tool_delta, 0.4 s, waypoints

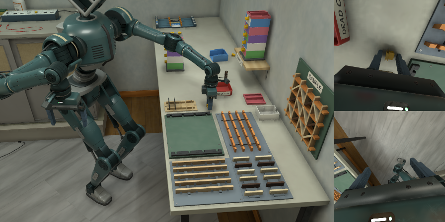R -370 714 918, 1 100 0, -100 1 9, 110. L 211 945 1352, 0 100 -1, 4 -1 -100, 38. Base. Camera 960, -1 59 81, 100 1 0

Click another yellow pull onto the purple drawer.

L499500501500500500478 B500500500
